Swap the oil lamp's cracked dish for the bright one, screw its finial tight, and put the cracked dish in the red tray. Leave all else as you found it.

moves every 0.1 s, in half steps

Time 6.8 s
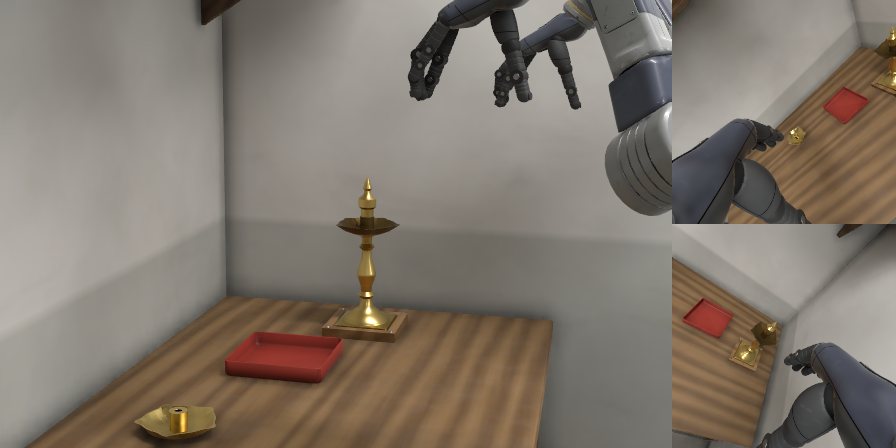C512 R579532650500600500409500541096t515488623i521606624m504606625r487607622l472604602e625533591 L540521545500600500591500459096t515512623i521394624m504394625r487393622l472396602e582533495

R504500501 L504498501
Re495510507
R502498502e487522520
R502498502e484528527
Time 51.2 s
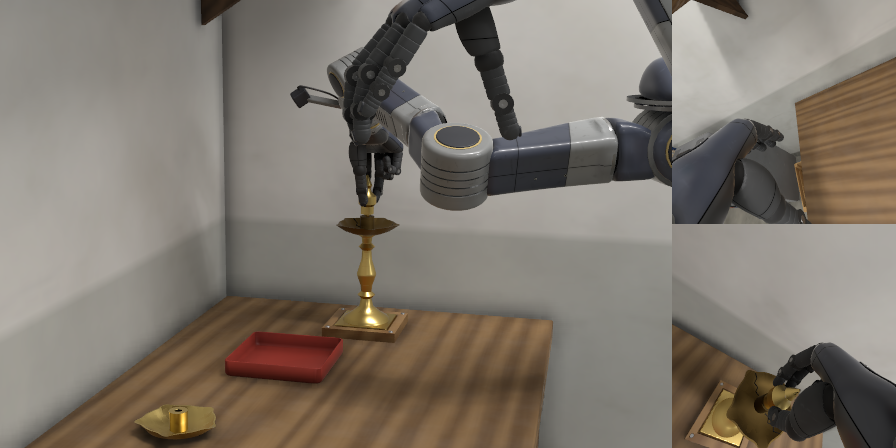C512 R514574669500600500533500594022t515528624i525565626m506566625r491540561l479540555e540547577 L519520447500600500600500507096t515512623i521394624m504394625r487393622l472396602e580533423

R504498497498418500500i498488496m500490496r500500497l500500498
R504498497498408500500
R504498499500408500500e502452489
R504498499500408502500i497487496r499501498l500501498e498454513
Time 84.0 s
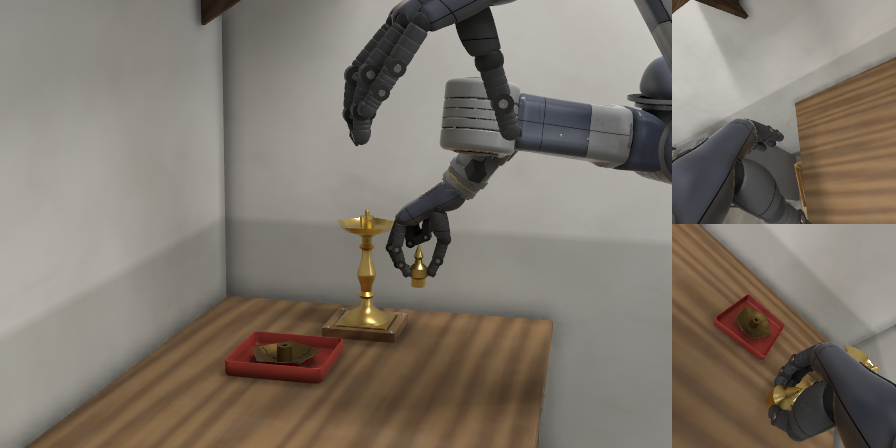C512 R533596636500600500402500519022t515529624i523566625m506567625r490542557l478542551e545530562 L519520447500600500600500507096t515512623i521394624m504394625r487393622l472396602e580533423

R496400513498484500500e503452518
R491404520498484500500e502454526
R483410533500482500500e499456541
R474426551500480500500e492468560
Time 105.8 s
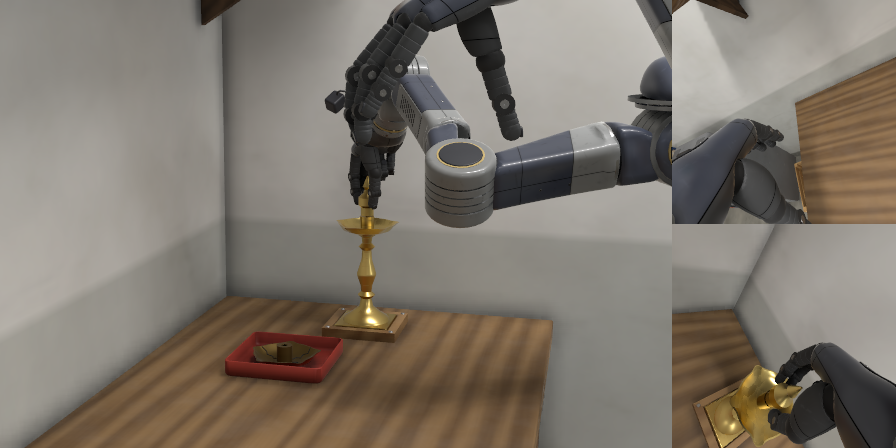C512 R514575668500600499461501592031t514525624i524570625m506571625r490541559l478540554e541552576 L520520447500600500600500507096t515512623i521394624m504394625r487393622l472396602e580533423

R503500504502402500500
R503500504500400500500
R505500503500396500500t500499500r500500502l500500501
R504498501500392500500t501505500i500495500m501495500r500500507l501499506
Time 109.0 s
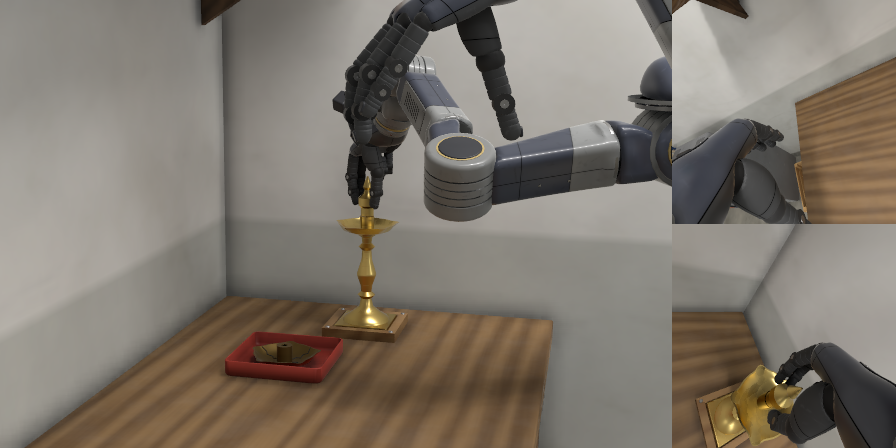C512 R514575668501600499451501587032t514524624i525570625m506572626r490543556l478542551e541550576 L520520447500600500600500507096t515512623i521394624m504394625r487393622l472396602e580533423

R505502503500402502500t500499500i499500500m500499500
R505500503500396500500t501499500r500498506l501498505
R505498503500392500500t501504500i499495500m500495500r500499509l501498508e492458585
R502498502500392500500t501505500m500495500
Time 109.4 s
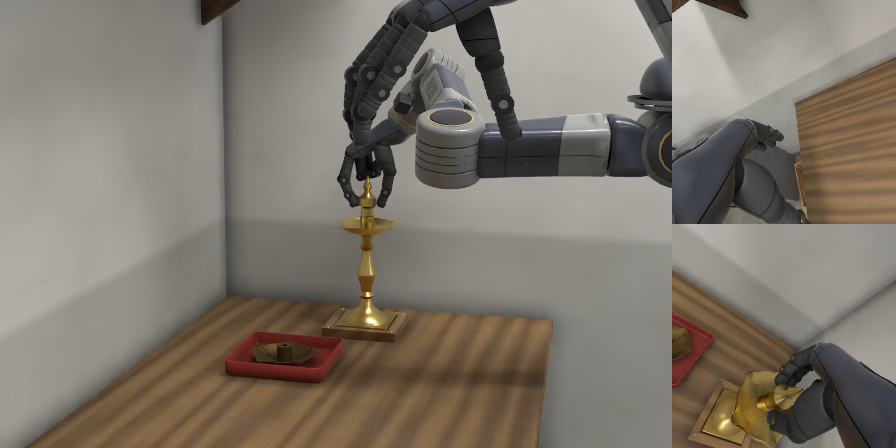C512 R514575669501600500404501526028t515526624i524568626m506569626r490540564l479539558e539543590 L519521447500600500600500507096t515512623i521394624m504394625r487393622l472396602e580533423

R502498502498398502500i500494500m500494500r500500504
R504500501498432502500t500501500i500499500m500499500
R504500501498476500500t500509497i499496498m500496498r500500499l500501499
R504500497500536498500t500518494i499492497m500493496r500500497l501500497e495502468
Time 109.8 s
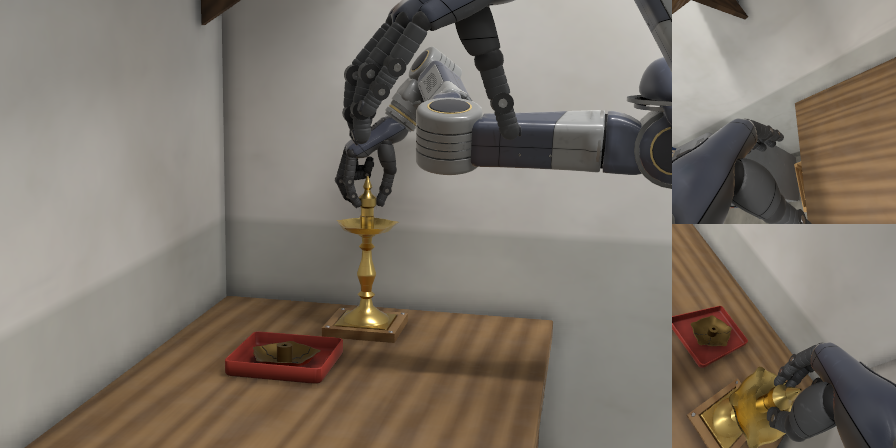C512 R514575669500600500400500491024t516527624i524566625m506566625r490540565l479539559e540540603 L519520448500600500600500507096t515512623i521394624m504394625r487393622l472396602e580533423

R502500498500584498500t501523493i499489497m500490496l501500497
R502498498500606500500t501521493r500500497l501501497e495524399
R502498498500608500500r500500497l501500497
R502498500500606500500t503521493l500500498
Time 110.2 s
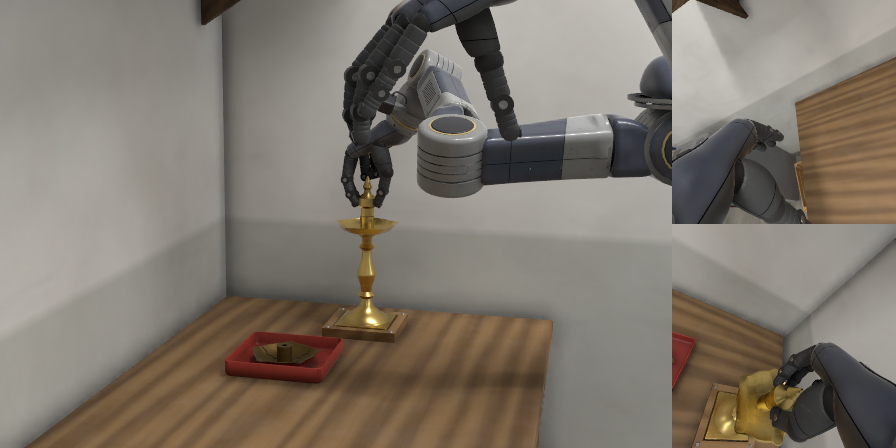C512 R514575669500600499423501563022t513529624i524565625m506567625r490540561l479539555e539545585 L519521447500600500600500508096t515512623i521394624m504394625r487393622l472396602e580533423

R502498500502606500500t504520494i498490497m500489496r500500497l500500498e510530431
R502498500502604500500
R502498500500600498500i498489497r500501497l500501498e507528481
R502498500500600498500
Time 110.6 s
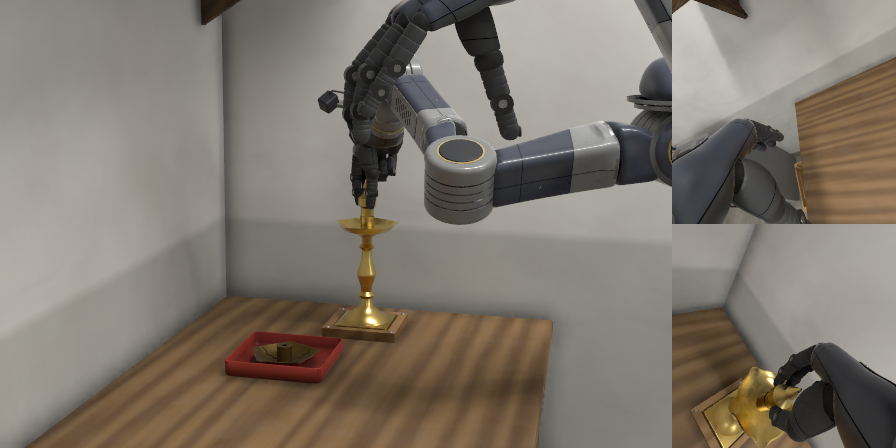C512 R514575669499600499489501599022t514529624i525565625m507567625r490541558l479540553e541551575 L519520447500600500600500507096t515512623i521394624m504394625r487393622l472396602e580533423

R502498500502602498500t504519494m499490496
R504498499502580498500t502509498i499495499m500495499e495502531
R504498499500542500500t499500500i499500500m501500500r500499501l500500501
R504498499498488500500t499498500i500502500m500502500
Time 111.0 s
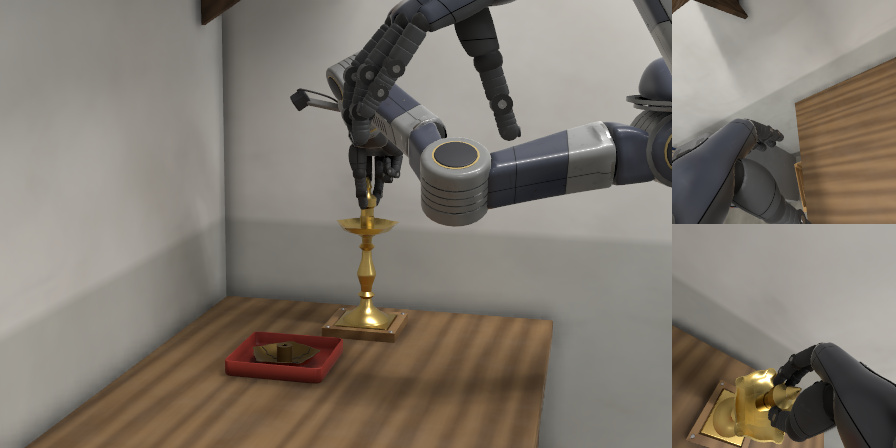C512 R514575669500600500533500594025t514527624i524566626m507568626r490540558l478540553e541553580 L519521447500600500600500507096t515512623i521394624m504394625r487393622l472396602e580533423

R504498497498434500500t499498500i500503500m500503500
R504498497500406500500t500497500i500503500m500504500e504490467
R502500500500402500500
R502500502500402500500e497504519
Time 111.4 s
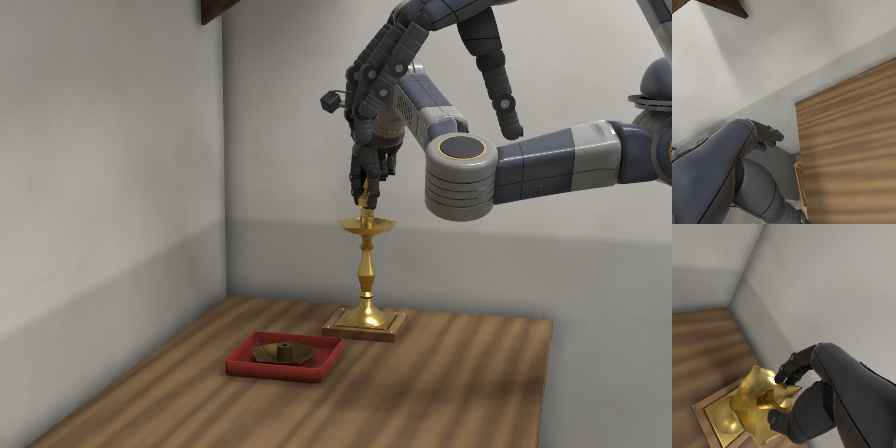C512 R514575668500600499467501594032t514525624i525570626m507572626r490540559l478540553e541550575 L520520447500600500600500507096t515512623i521394624m504394625r487393622l472396602e580533423

R503500504500398500500m500499500e494516548
R503500504500396502500t500499500i500501500r500500501l500499501
R505500503500394502500r500500502l501499503
R504500501500392500500t501504501i499493500m499494500r500500507l501499506e494454584
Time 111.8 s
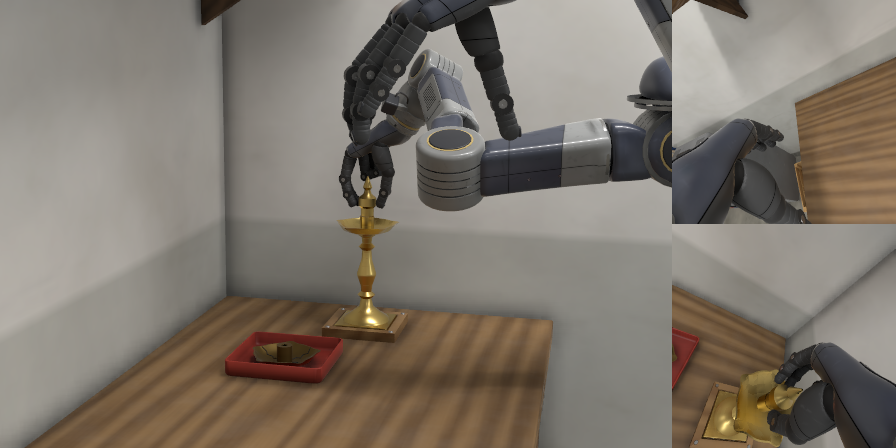C512 R514575669501600500409501542032t514524624i524571626m507570626r491540560l479539555e540549587 L519520447500600500600500507096t515512623i521394624m504394625r487393622l472396602e580533423

R502498502498390500500t501504501i499493500
R502496502498402502500t501505500i499493500m500494500e507468590
R504500501498440502500t500506498i500497499m500497499l500500501
R504500499498488500500t500515495i499493497m500494497r500501498l500501498
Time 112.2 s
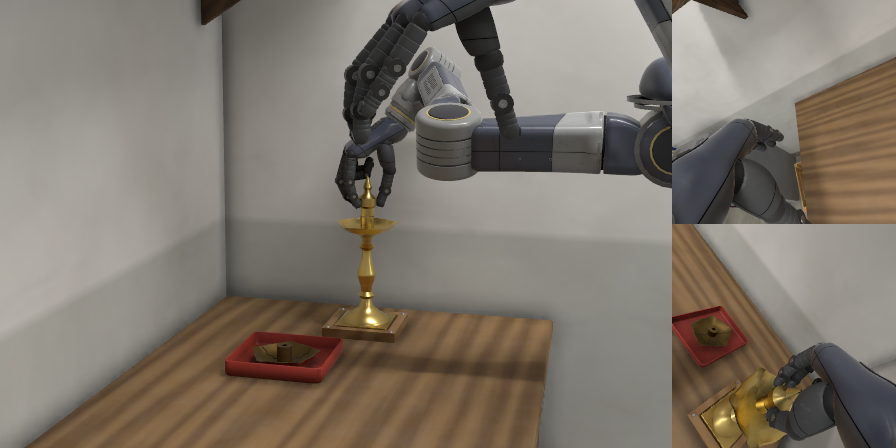C512 R514575669500600500401500487024t516526625i524565626m506566626r490540566l479539559e540542604 L519520448500600500600500507096t515512623i521394624m504394625r487393622l472396602e580533423

R504500499500548500500t500522493i498489496m500491496r500500497l500500497
R504498497500592500500t500523493m500490496e491520412
R502498498500606500500i498489497r499500497l501500498
R502498500500606500500t502521493l501501498
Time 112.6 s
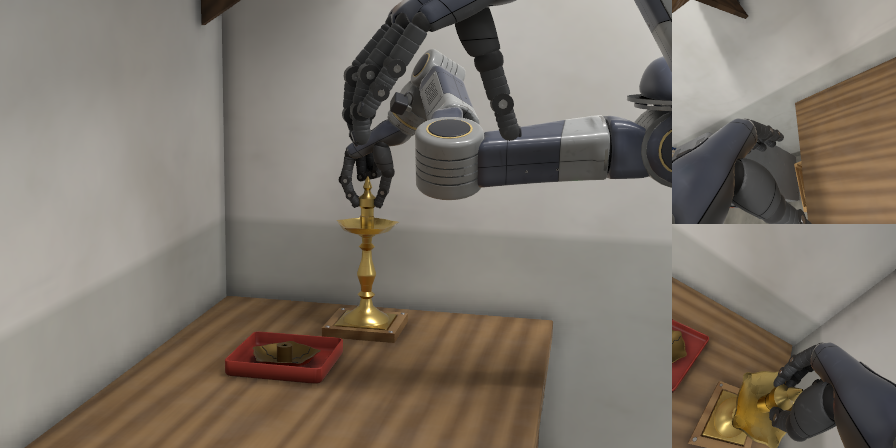C512 R514575669500600499414500550022t513528624i524565625m507567625r490540562l479539556e539546589 L519521447500600500600500507096t515512623i521394624m504394625r487393622l472396602e580533423

R502498500500606498500t504521493r500500497l501501498e509536421
R504498499502604498500m499489495r500501497l500500498e511524433
R504498499502602500500
R504498499502600500500r500501497l500500498
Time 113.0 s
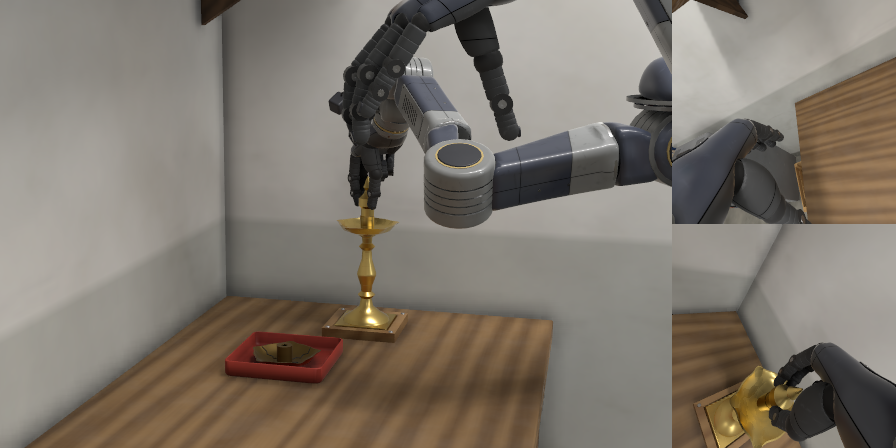C512 R514575669499600500474500597022t514529624i524565626m506567625r490541559l479540553e541553576 L519521447500600500600500507096t515512623i521394624m504394625r487393622l472396602e580533423

R502498500500602498500e500514512
R502498500500600498500
R504496499500568498500i498488496r500501499l500501499
R506496499500528498500
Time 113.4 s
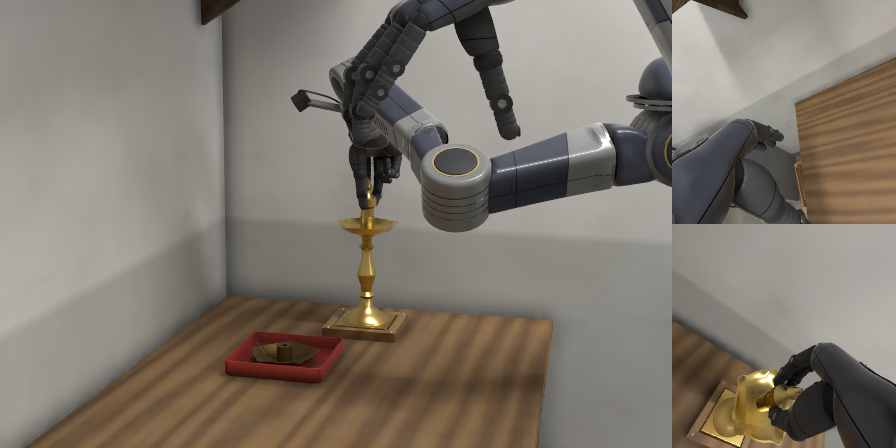C512 R513575669500600500530500595022t515529624i524565626m506567625r490542557l479540552e541555580 L519520448500600500600500507096t515512623i521394624m504394625r487393622l472396602e580533423

R506496499500506500500
hold
hold
R504496499500504500500t501517495i499490497m500491497r499501499l500501499
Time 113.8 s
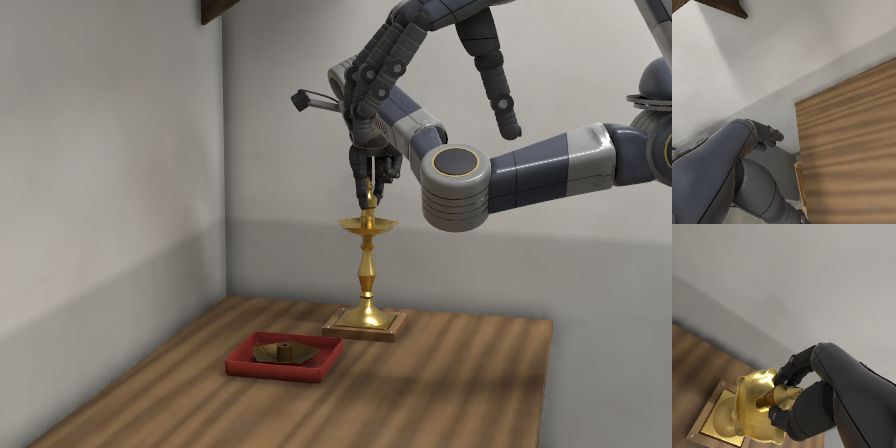C512 R514575669500600500533500594022t515529624i524565625m506567625r490542557l478541551e541555580 L519520447500600500600500507096t515512623i521394624m504394625r487393622l472396602e581533423

R504496497500500500500t500507498i499496499m500496499r500501500l500501500
R504496497498462500500t500499500i500501500m500501500r500499500l500499500e503496479
R504496497498418498500t500498500i499502500m500502500r500499500l500499501
R504496497500400500500t499497500i500503500m500503500
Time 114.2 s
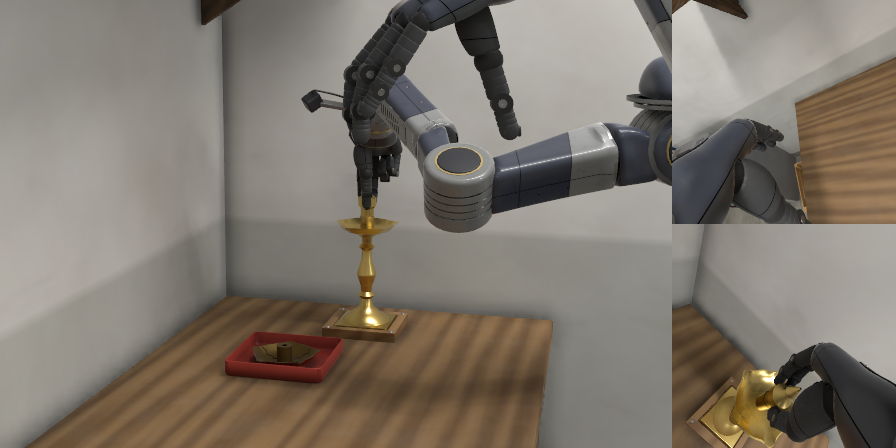C512 R514575669500600499496501600027t516527624i524569626m506569625r490542556l478541552e541554577 L520520447500600500600500507096t515512623i521394624m504394625r487393622l472396602e580533423

R504498499500400500500t499497500i500502500m500503500
R502500502500400500500
R502500502500400500500
R503500504500398502500t500499500i500501500r500500501
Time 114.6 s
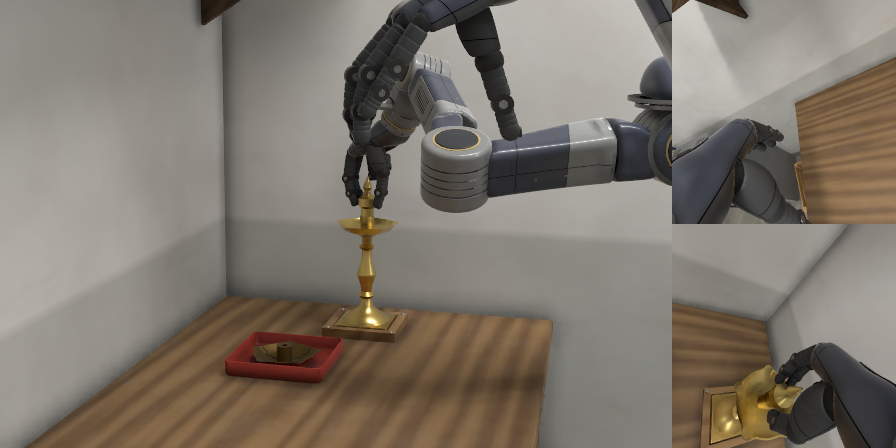C512 R514575668501600499428501570031t515524624i524570626m506571625r490542556l478541552e540548579 L519521447500600500600500507096t515512623i521394624m504394625r487393622l472396602e580533423

R503500504500394502500t500499500m500499500r500499504l501500502
R503498504500392502500t500505501i500493500m500495500r500498510l501498508
R504498501498392500500t500504501i500493500r500499508e503474599
R504498501498414500500t500505500i500493500m500495500r500500505
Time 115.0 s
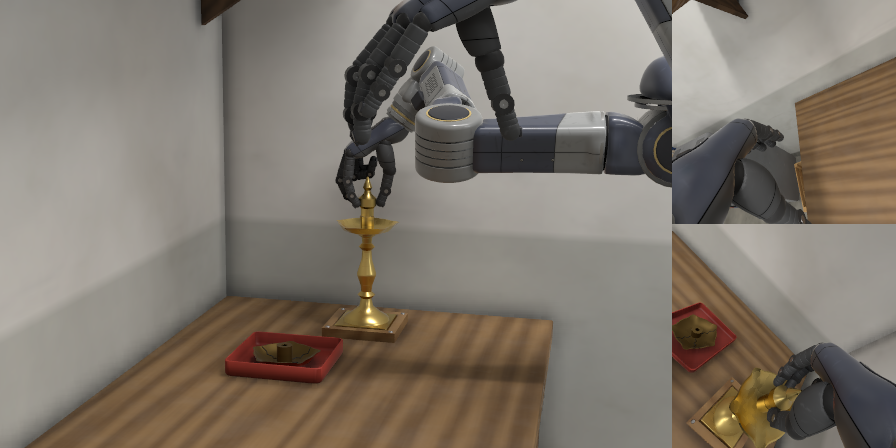C512 R514575669501600501400501506026t515526625i524566626m506568626r490540565l479539558e540542598 L520520447500600500600500507096t515512623i521394624m504394625r487393622l472396602e580533423

R504500501498452502500t500505499i499496499m500498499
R504500499498506502500t501513496i499492498m500495498r500500498l500501498
R502498498500564500500t501521493i498489496m500491496r500500497l501500497e491506439
R502498498500598500500t502523492i498488496m500490496r500500497l501501497
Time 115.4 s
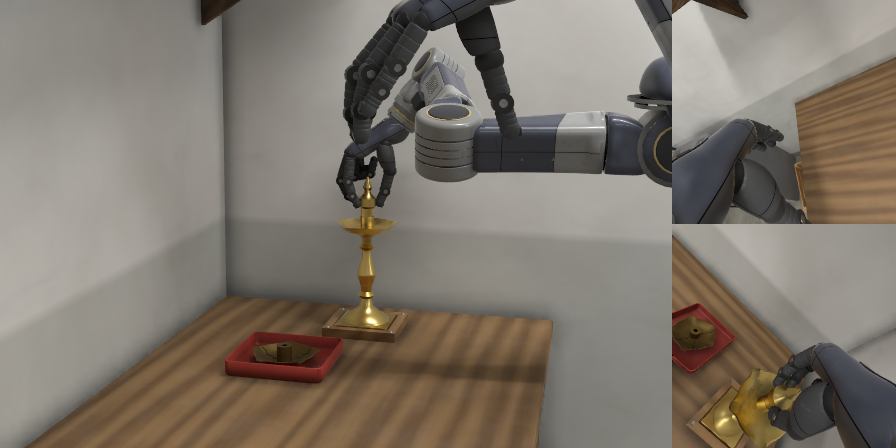C512 R514575669500600500401500517022t515529624i524565626m506567625r490540564l479539557e540542598 L520520447500600500600500507096t515512623i521394624m504394625r487393622l472396602e580533423

R502498498500608500500t502523492i498487496m500489496r500500497l501501497
R502498500500608500500r500500497e505536412
R502498500500606500500r500500497l500500498
R502498500502604500500i497487496r500500497l500500498e510522441
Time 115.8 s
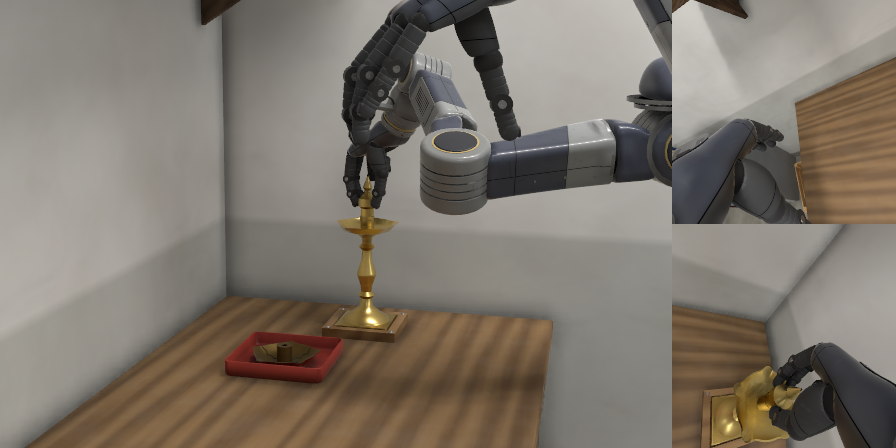C512 R514575669500600499444501583022t514529624i525565626m506567625r490540560l479540554e540549580 L519521447500600500600500507096t515512623i521394624m504394625r487393622l472396602e580533423

R502498500502602498500
R502498500500600498500t504522493r500501497l500501498
R504498499500602500500
R504496499502596500500t502515495i498491497m500492497r500500499
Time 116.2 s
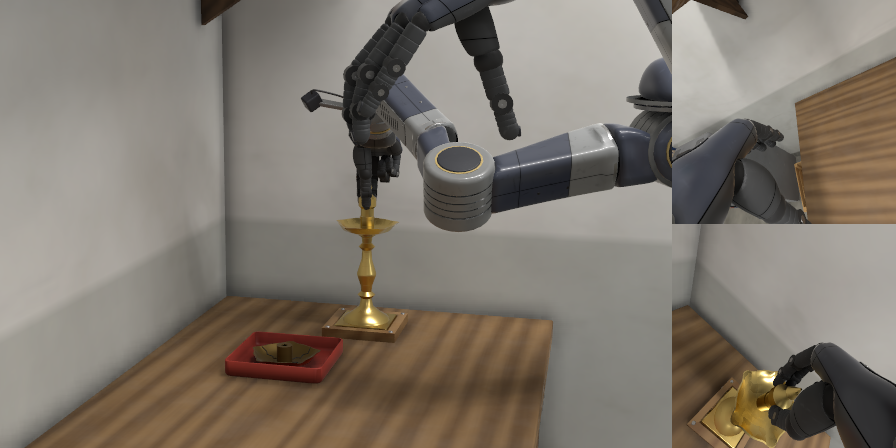C512 R513575669499600500517501599022t515529624i525565626m506567625r490541557l479541552e541554577 L519520448500600500600500507096t515512623i521394624m504394625r487393622l472396602e580533423

R504496499502562498500t500505499i499497499m500498499r500499501l500499501e495492527
R504496499500518498500t499499500i500501500m500501500
R506498497498460500500t499498500i500502500m500503500r500500501
R506498497498416500500t499497500i500503500m500503500
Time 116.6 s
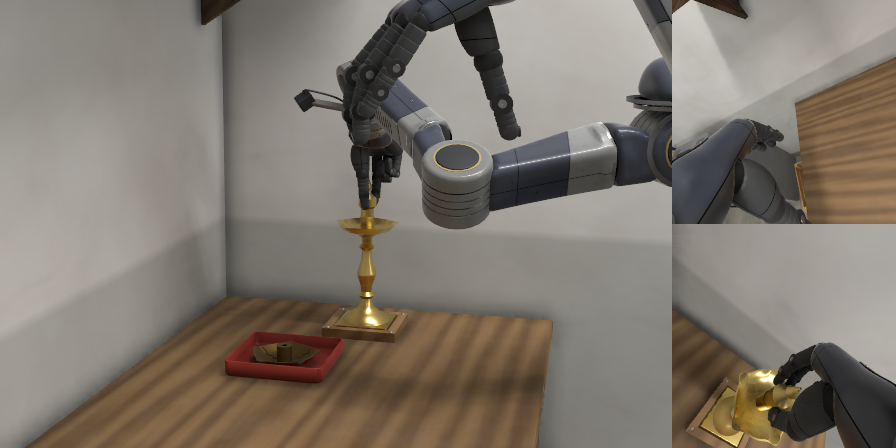C512 R514575669500600499513501599027t514527624i525568626m506569625r490540558l478540553e541553578 L519520447500600500600500507096t515512623i521394624m504394625r487393622l472396602e580533423

R504498499500402500500t499496500i500504500m500504500r500500501
R502500502500400500500t500496500i499503499r500500503l501499502e498492502
R500500502500398502500t501498500m500499500r500500504l501498503e495500529
R503500504500398502500t501499500i499500500m500499500r500499503l500500505
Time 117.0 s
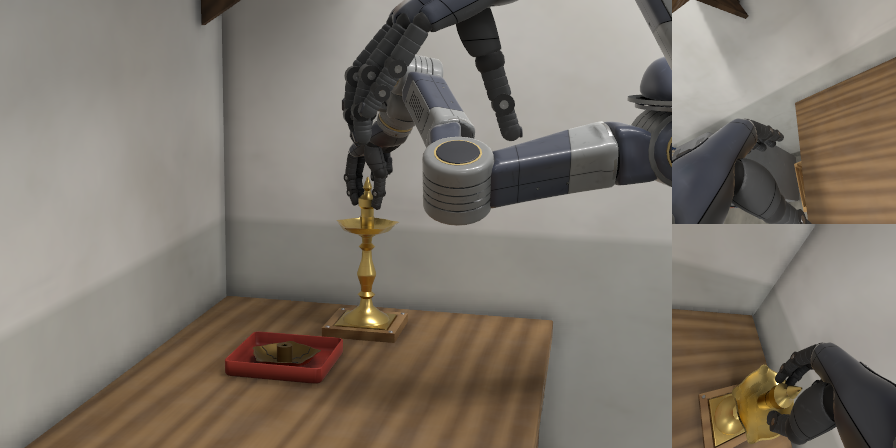C512 R514575668501600499441501581034t514523624i524572625m506571625r491540562l479538556e541552578 L519521447500600500600500507096t515512623i521394624m504394625r487393622l472396602e580533423

R503500504500396502500m500499500r500500502
R502498502500392502500t500502500i500499500m500498500r499500504l500501503
R502498502500392502500t500505500i500494500m500495500e498464594
R502498502498392500500i500494500m500495500
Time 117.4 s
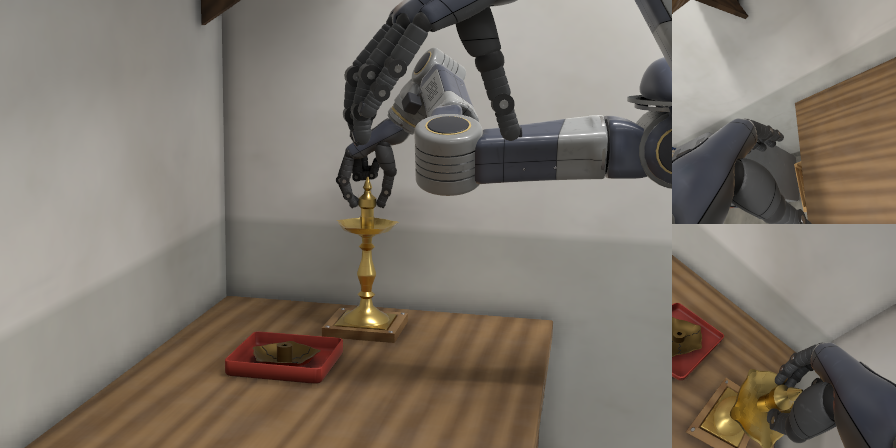C512 R514575669501600500403501523029t515525624i524570626m506569625r490540565l479539559e539546594 L520521447500600500600500507096t515512623i521394624m504394625r487393622l472396602e580533423

R504498501498420502500t500505500i500494500m500495500
R504498501498462502500t500505499i500498499m500498499
R502498500498518500500t501513496i499494498m500494497r500501498l500500498
R502498498500572500500t501521493i498490497m499490496r500500497e492512430
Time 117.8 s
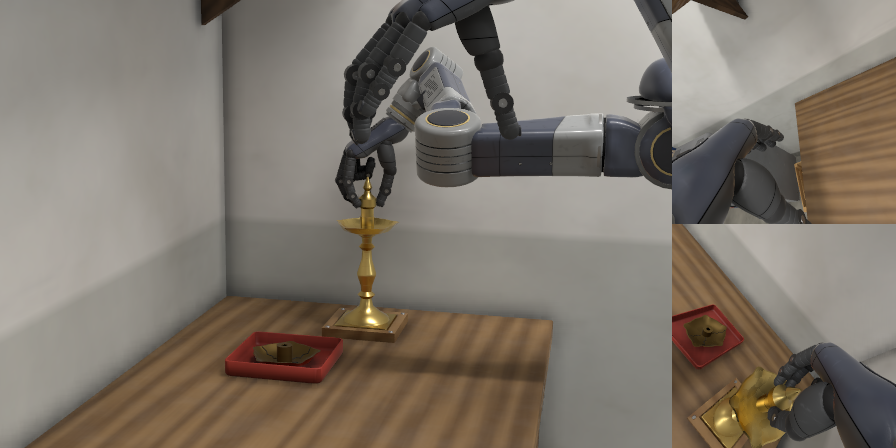C512 R514575669501600499400501502023t515528624i524566625m507567625r490540565l478540558e540544602 L519520448500600500600500507096t515512623i521394624m504394625r487393622l472396602e580533423

R502498498502602500500t502522493i498490497m499490496l501500497
R502498498500608500500t502522493i498489497m499489496r500500497
R502498500500608500500r500500497l501501498e505534414
R502498500502606500500m500488496r500500497l501500498
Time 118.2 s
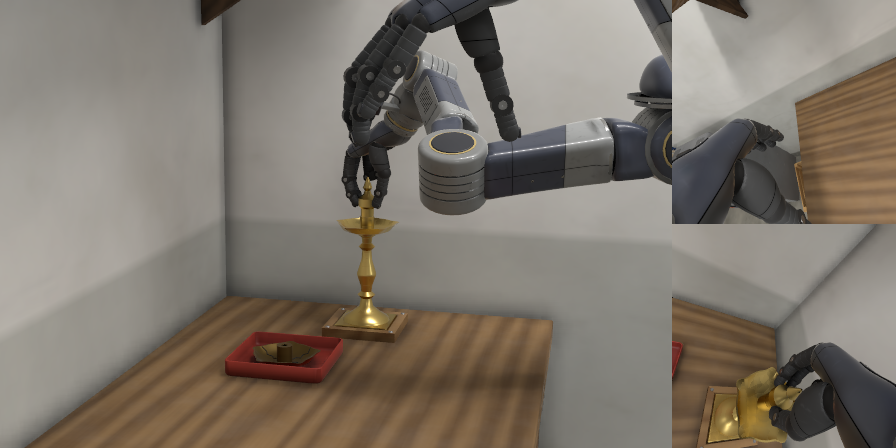C512 R514575669500600499433501574022t514529624i523566625m505567625r490540561l479540555e540550583 L519521447500600500600500508096t515512623i521394624m504394625r487393622l472396602e581533423

R504496499502602500500r500500497l500500498
R504498499500600500500
R502498500500602500500i499488496r500501497l500500498
R502498500500602498500
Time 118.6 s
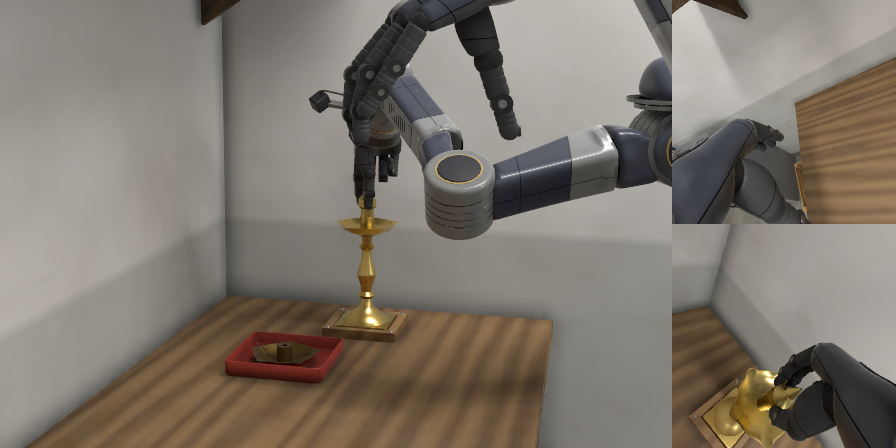C512 R513575669499600499503501600022t514529624i524566625m506567625r490540558l479540553e542556577 L519520447500600500600500507096t515512623i521394624m504394625r487393622l472396602e580533423

R504496499502588498500t502513496i499493498m500492497r500500499e493492532
R504496499502554500500t500502500i499499500m500499500r500499501l500500501
R504496499500506500500t500499500i499502500m500501500
R506498499498448500500t500498500i499503500m500503500r500500501
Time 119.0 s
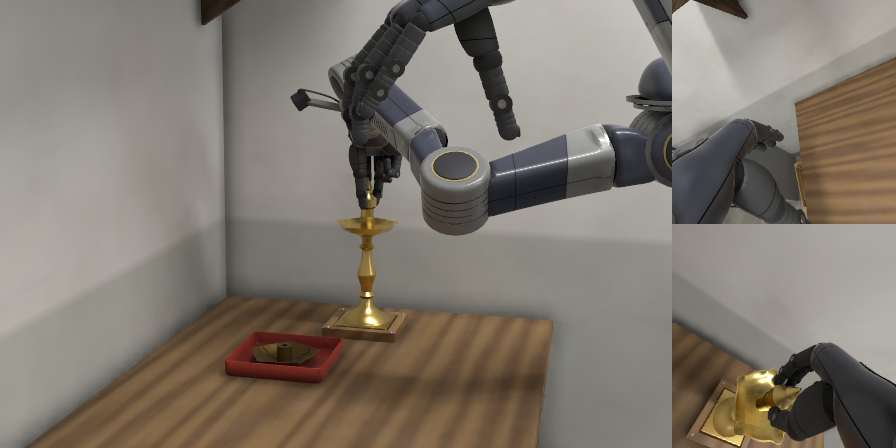C512 R513575669500600500526500597026t515527624i524568626m506568626r490539559l478540553e541556581 L519520447500600500600500507096t515512623i521394624m504394625r487393622l472396602e580533423

R506498499498408500500t499497500i500503500m500504500e504498467
R504498499500396500500i500503500e503496479
R502500500500396500500m500501500e498500513
R500500502500396500500
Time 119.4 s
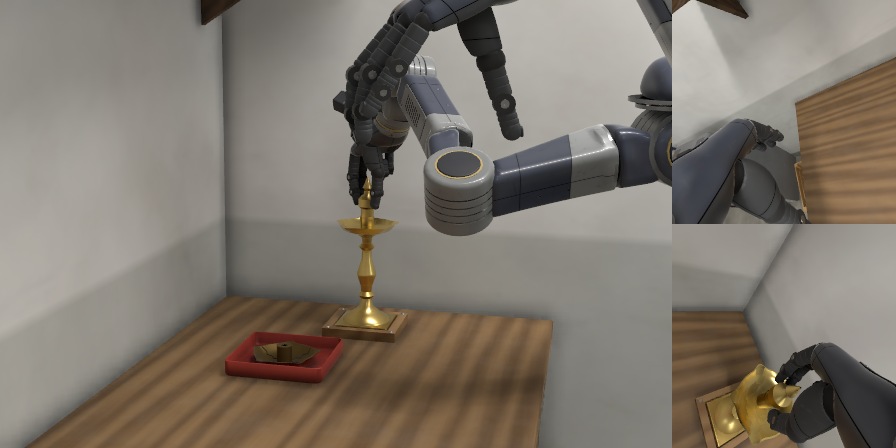C512 R514575668501600499460501591032t514525624i524571626m506572626r490540559l478540554e541556578 L520520447500600500600500507096t515512623i521394624m504394625r487393622l472396602e580533423

R503500504500396502500
R505500503500394502500t500499500r500500502l500500502e490460561
R504500501500392502500t501506500i500494500m500494500r500501507l501499506e493452578
R502498502498392500500t501505500
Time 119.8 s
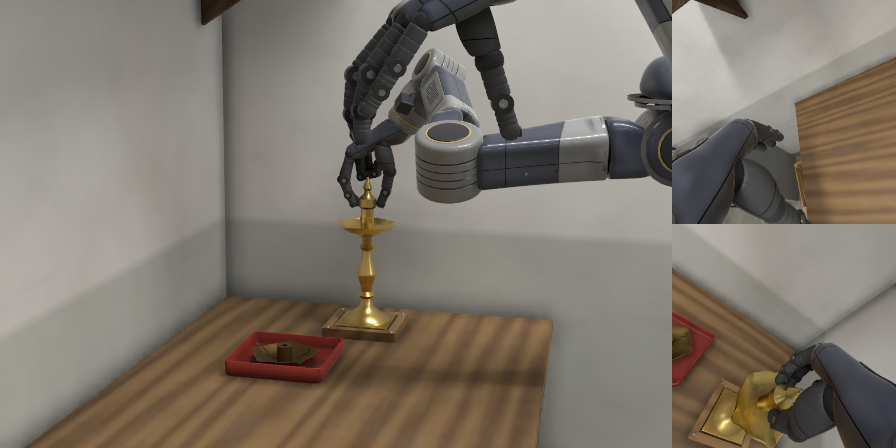C512 R514575669501600500406501534030t514526624i524570626m506570626r490540562l478539556e539548591 L519520447500600500600500507096t515512623i521394624m504394625r487393622l472396602e580533423

R502498502498402500500t501505500i500494500m500494500
R502498502498442502500t500504498i500498499m500497498
R502498500498480502500t500514496i499495498m500494497r500500498l500500498
Rt500521493i499491497m500491496r500500497
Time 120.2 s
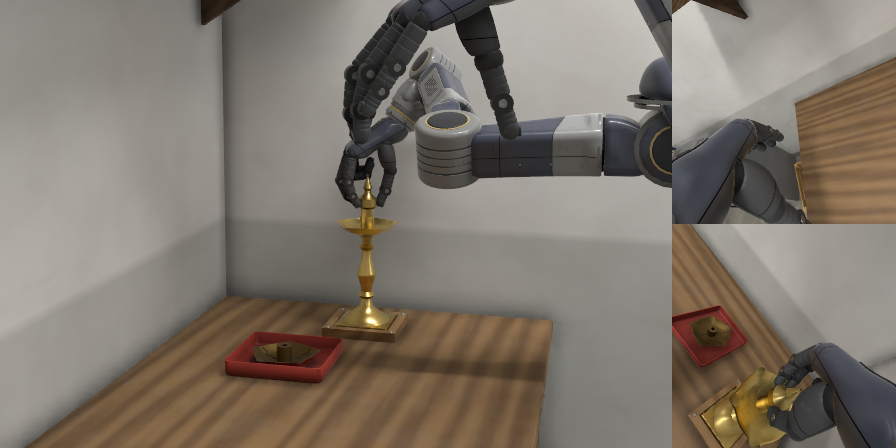C512 R514575669500600500401500488023t516528624i524566625m506567625r490540565l479539559e541545604 L519520448500600500600500507096t515512623i521394624m504394625r487393622l472396602e580533423

R504498497500500500500t499517495i499493498m500493497l501500497
R502498500r500500497l501501497e499494496
R502496500500496500500t500515496r500500497
R502496500500502500500r500500497l500500498
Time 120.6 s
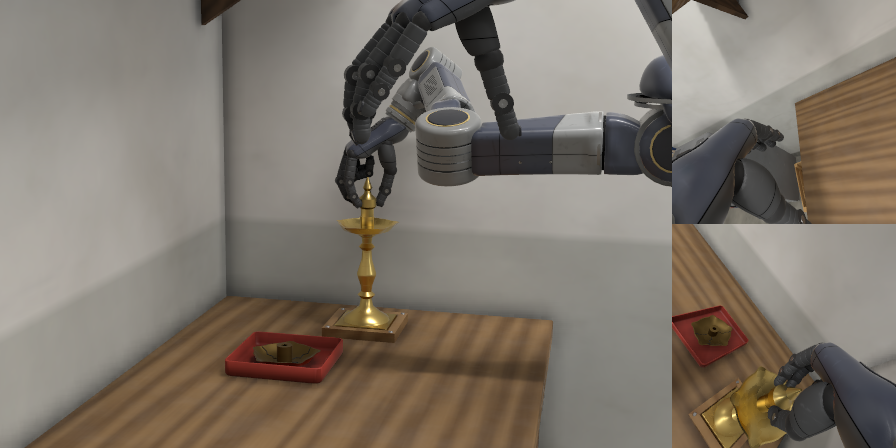C512 R514575669500600500401500487023t516529624i524566625m506567625r490540561l479540555e541544604 L519520447500600500600500507096t515512623i521394624m504394625r487393622l472396602e580533423

R502498500500544500500r500500497l500500498
R502498498500588500500l500500498e490516420
R502498498502604500500t500517495r500501497l500501498
R502498498502606500500t501519494i499492498m500491497l500501498
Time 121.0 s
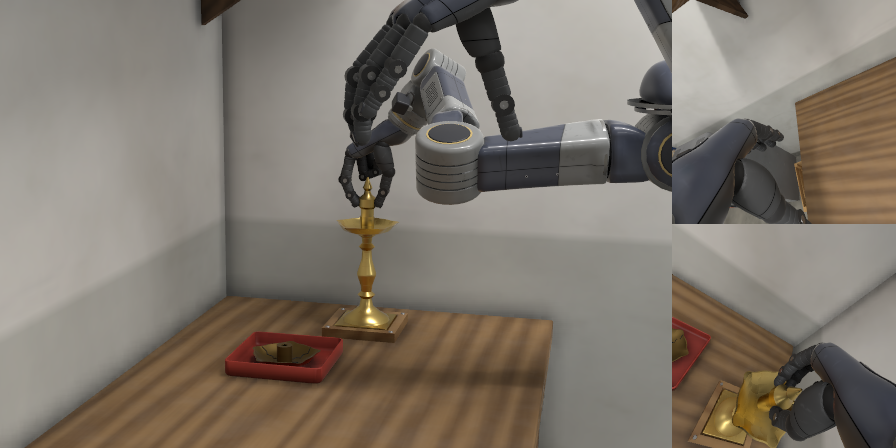C512 R514575668500600500413501549023t514529624i524566625m506568625r491541558l479540553e539548590 L519520447500600500600500508096t515512623i521394624m504394625r487393622l472396602e580533423

R502498500500606500500t502521493i499491497m500489496e509534423
R502498502500606500500t503521493m500488496r499501499l500501499
R502498502502604500500
R502496500502602498500i498491498r499501499
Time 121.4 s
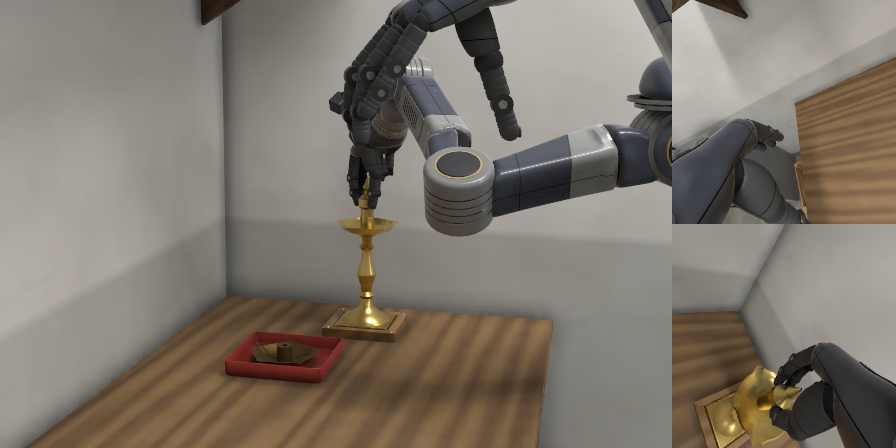C512 R514575668500600499473501596022t514530624i525566625m507568625r490542556l478541551e541555577 L519521447500600500600500507096t515512623i521394624m504394625r487393622l472396602e580533423

R502496500500604498500
R504498501500602500500t503518494i498491498m499489496r500501499e495494527
R504496501502572500500t501507498i499496499m500495499
R506496499502532500500t499500500i500500499m500501500r500499500
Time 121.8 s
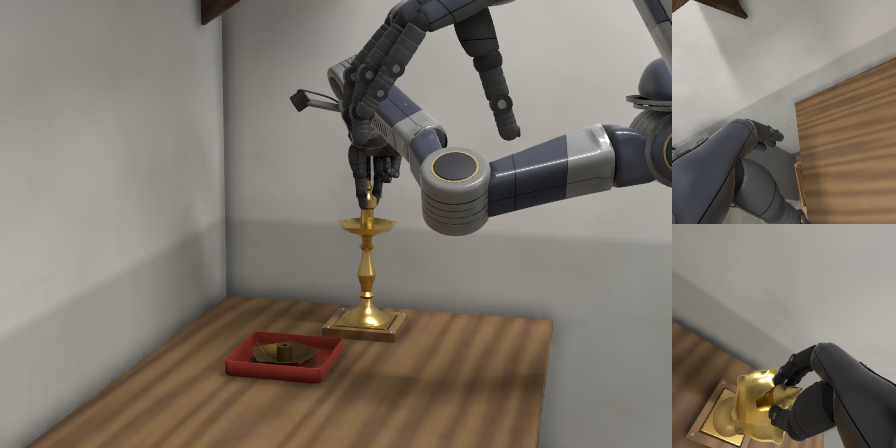C512 R513575669500600500534500594023t515529624i524566625m507568626r490542556l478542551e541556581 L519521447500600500600500507096t515512623i521394624m504394625r487393622l472396602e580533423

R506498499500476500500t499498500i500502500m500502500
R504498499498424500500t499498500i500503500m500503500
R504498499498400500500t499498500i500503500m500503500
R504498499500396500500e501500494
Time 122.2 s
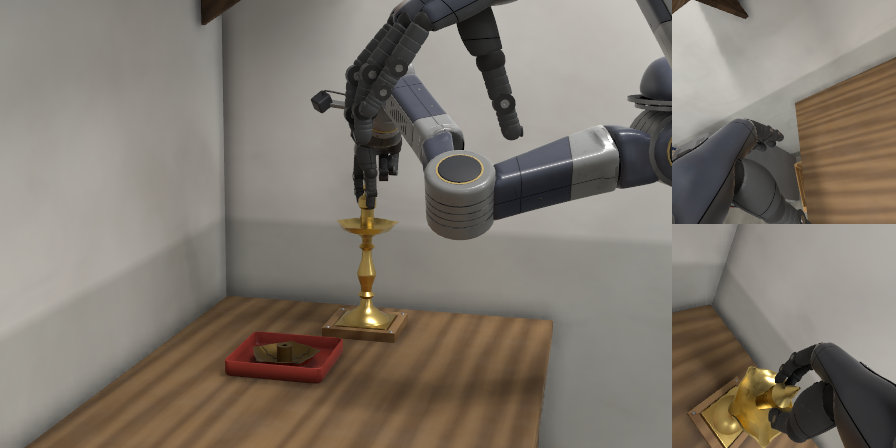C512 R514575668501600499489501599029t514527624i524570625m507571626r490541556l478542551e542557578 L520520447500600500600500507096t515512623i521394624m504394625r487393622l472396602e580533423

R502500502500396502500m500500499
R503502504500398502500r500501500
R503500504500396502500t500498500i500499500r500500501l500500501
R502498502498394500500t501498500r500498503l501498503e491458575
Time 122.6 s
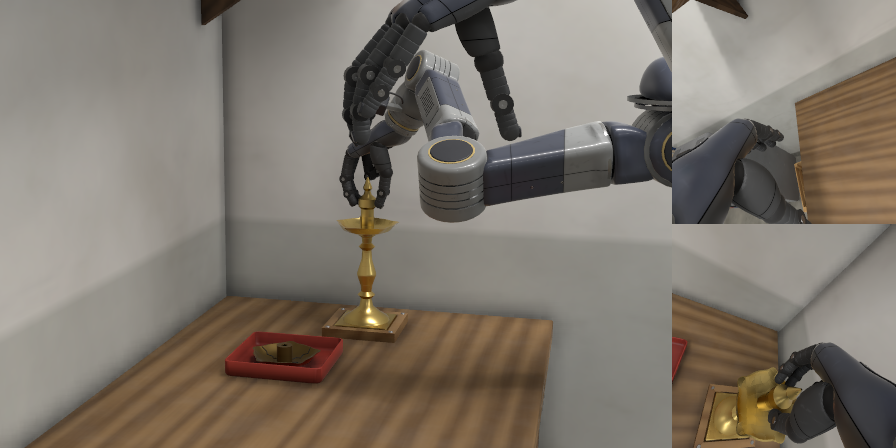C512 R514575669501600500416501554031t514525624i524570625m507571625r490541557l478541552e540552585 L519521447500600500600500507096t515512623i521394624m504394625r487393622l472396602e580533423

R502498502498394500500t501498500i499500500r500499505l501498505
R502498502498394502500t501500500r500499509l501498505e504466593
R504500501498420502500t501505500i499492500m500492500l500499505
R504498501498460502500i500491500m500490500r500500504
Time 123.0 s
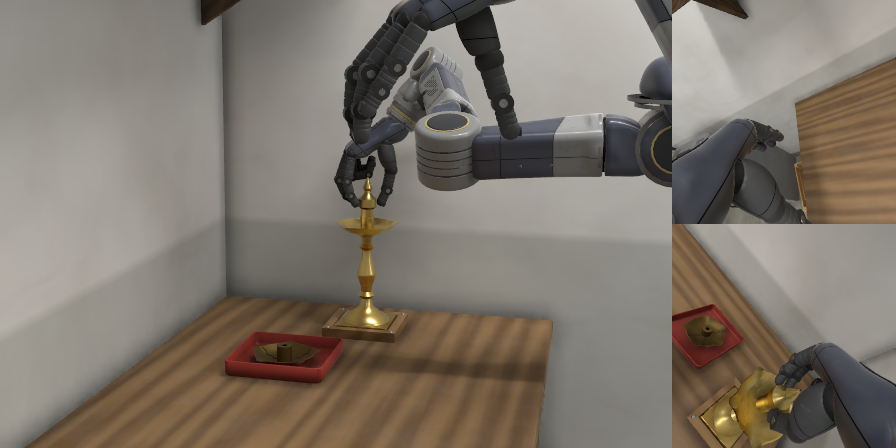C512 R514575669500600500400500494029t515525624i524569625m507569625r490540565l479539558e540545602 L519520447500600500600500507096t515512623i521394624m504394625r487393622l472396602e580533423

Ri500496500m500496500l500500502
R504498497500498500500t500504499
Rt501514496i499495498m499496497r500501498l500501498
Rt502522493i499491497m499491496r500500497l501500497
